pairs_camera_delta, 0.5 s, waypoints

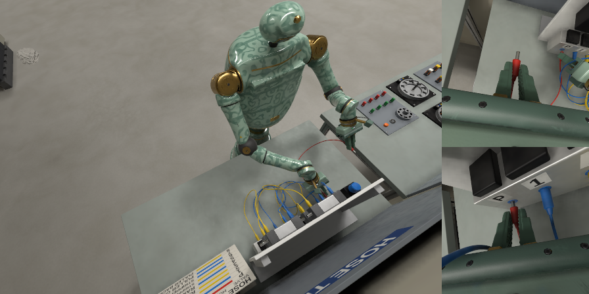R 531 242 1058, 63 66 40, -77 61 21, 12. L 630 -3 993, 33 86 40, -88 43 -18, 12. Base. Camera 1132, -6 -50 -86

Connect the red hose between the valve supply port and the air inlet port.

R: position x=+9 y=+16 z=-10 rotation rx=-0.9 ry=+0.2 rz=+0.8 grip=-12 | L: position x=+0 y=+1 z=+0 rotation rx=+0.1 ry=+0.0 rz=+0.0 grip=-11 | base forward=+0 left=+1 turn_left=+0.0
